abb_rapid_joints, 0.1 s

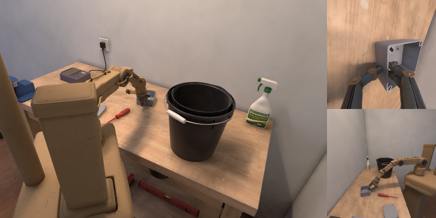R joints 37 82 48 16 20 -35, 507 -306 34, 52 -26 -82, 73 -36 58, 0, tips 0 -4 118, 10 8 120, -10 7 121. Torso joints 568. Camera -542 -59 703, 79 -28 -55, -29 -95 6
MoveAbsJ [37.0,81.8,47.6,16.5,19.6,-34.5], vmax, fine, tool0;
g_MoveTo 0.0;
Set_thumb [0.0,-4.2,117.6];
Set_index [9.7,7.7,120.4];
Set_middle [-9.7,7.0,120.7];
Set_torso [567.6];

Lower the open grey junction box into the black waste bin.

MoveAbsJ [37.2,73.5,58.3,20.9,17.2,-38.0], vmax, fine, tool0;
Set_thumb [0.0,15.5,103.5];
Set_index [9.7,-9.9,110.9];
Set_middle [-9.7,-13.2,109.6];
